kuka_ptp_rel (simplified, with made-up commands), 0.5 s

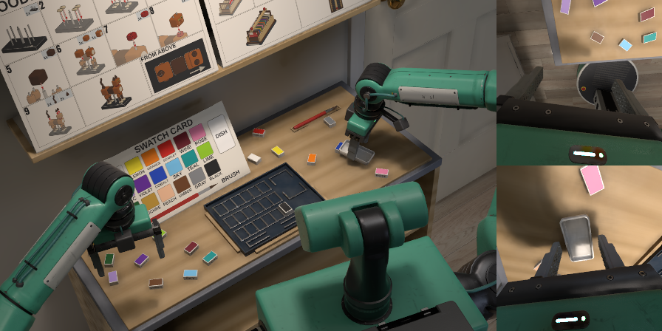R joints 117 45 -121 96 -72 67 4, 643 -254 46, 13 12 -98, -65 76 0, 58. L joints 107 72 -77 126 113 -110 59, 402 340 167, 0 0 -100, 0 -100 0, 110. Torso joints 439. Base. Camera -605 333 1331, 70 -17 -70, -32 -95 -8

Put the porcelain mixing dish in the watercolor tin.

R: PTP_REL {A1 -1.01, A2 -0.10, A3 -0.21, A4 -0.04, A5 -0.91, A6 -1.19, A7 0.21}
